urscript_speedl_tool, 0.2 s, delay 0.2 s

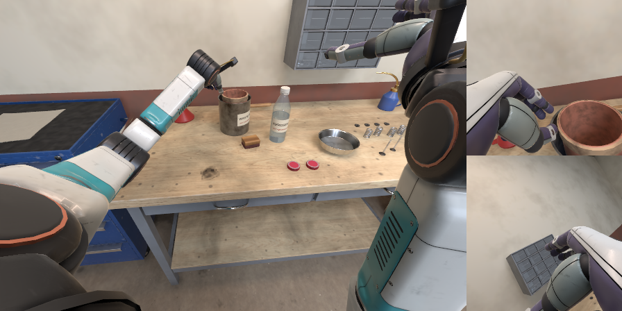R 193 29 318, -32 11 94, 84 -44 33, 93, tips 15 -10 122, 21 103 119, 4 105 123, -13 105 119, -28 102 98. L -55 257 738, 31 83 47, 43 32 -85, 15, tips 15 -32 122, 24 -62 123, 6 -62 123, -9 -32 78, -18 -32 69. Camera 455, 0 63 78, 100 0 0

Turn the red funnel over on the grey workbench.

speedl(in_tool([0.005, -0.002, 0.002, 0.01, 0.00, 0.00]), a=5) # right
rq_move(0) # right
set_thumb([0.000, 0.000, 0.000]) # right
set_index([0.000, 0.000, 0.000]) # right
set_middle([0.000, 0.000, 0.000]) # right
set_ring([0.000, 0.000, 0.000]) # right
set_little([0.000, 0.000, 0.000]) # right
speedl(in_tool([-0.095, -0.080, -0.005, 0.27, 0.36, -0.50]), a=5) # left
rq_move(213) # left
set_thumb([0.000, 0.000, 0.000]) # left
set_index([0.000, 0.000, 0.000]) # left
set_middle([0.000, 0.000, 0.000]) # left
set_ring([0.000, 0.000, 0.000]) # left
set_little([0.000, 0.000, 0.000]) # left
